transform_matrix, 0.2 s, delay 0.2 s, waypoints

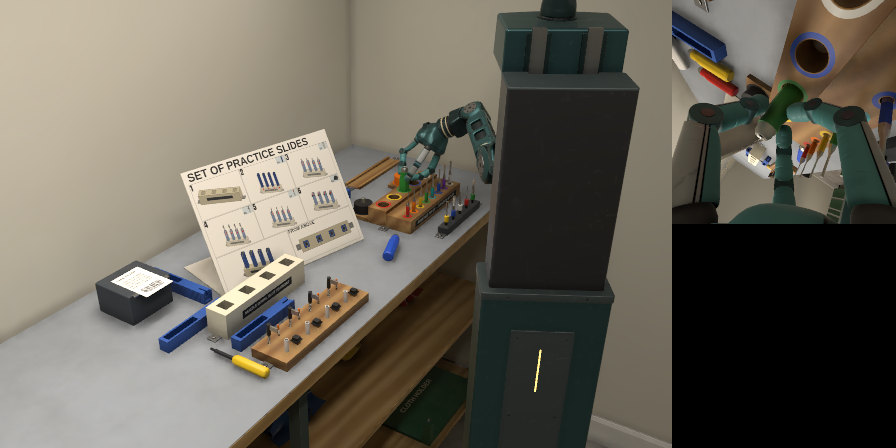R 582 241 90, -23 52 -82, -64 -71 -27, 25, tips 0 -26 152, 11 6 146, -20 12 153. Base. Camera -1316 272 922, 88 8 -46, 8 -100 -2
matrix: 0.728 -0.645 -0.232 0.582 -0.465 -0.714 0.524 0.241 -0.503 -0.273 -0.820 0.090; gripper: 0.025; thumb: 0.000 -0.026 0.152; index: 0.011 0.006 0.146; middle: -0.020 0.012 0.153
base: 0.000 0.000 0.000

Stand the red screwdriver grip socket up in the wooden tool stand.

matrix: 0.732 -0.644 -0.222 0.582 -0.469 -0.713 0.522 0.241 -0.494 -0.278 -0.824 0.089; gripper: 0.037; thumb: 0.000 -0.027 0.152; index: 0.022 0.012 0.151; middle: -0.024 0.014 0.153
